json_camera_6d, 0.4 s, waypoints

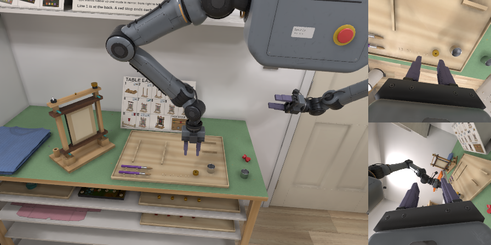R 417 -96 1126, -99 -11 -10, -14 47 87, 56. L 33 128 1065, -5 85 52, 100 5 1, 41. Base. Camera 1593, 5 -85 -52
{"right": {"position": [0.417, -0.096, 1.126], "rotation": [0.047, -0.875, 0.481, -0.142, 0.471, 0.871], "gripper": 0.056}, "left": {"position": [0.033, 0.128, 1.065], "rotation": [0.015, -0.521, 0.854, 0.999, 0.052, 0.014], "gripper": 0.041}, "base": [0.000, 0.000, 0.000]}

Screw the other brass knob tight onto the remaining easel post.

{"right": {"position": [0.417, -0.096, 1.126], "rotation": [0.047, -0.876, 0.481, -0.142, 0.470, 0.871], "gripper": 0.056}, "left": {"position": [0.055, 0.196, 1.095], "rotation": [0.056, -0.521, 0.852, 0.997, 0.070, -0.023], "gripper": 0.041}, "base": [0.000, 0.000, 0.000]}
